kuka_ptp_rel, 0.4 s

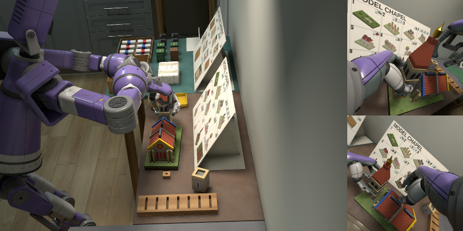R joints 130 81 -104 136 -123 87 -93, 421 -315 201, 0 0 -100, 86 -50 0, 26, tips 15 26 125, 24 67 125, 7 67 125, -10 40 66. L joints 89 1 -80 59 118 -40 4, 480 -246 118, -58 -59 -57, -71 70 0, 52, tips 15 -14 124, 23 -83 126, 6 -79 126, -9 -40 66. Torso joints 454. Base. Camera -423 -1512 1166, 49 66 -57, 77 -63 -7

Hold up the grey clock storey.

L: PTP_REL {A1 -0.33, A2 -0.35, A3 -0.18, A4 -0.01, A5 -0.35, A6 0.44, A7 0.15}
L: GRIP(39.6)
L: SET_thumb({thumb_x 0.1, thumb_y -2.3, thumb_z 0.0})
L: SET_index({index_x 0.0, index_y 6.3, index_z 0.0})
L: SET_middle({middle_x 0.0, middle_y 5.9, middle_z 0.0})
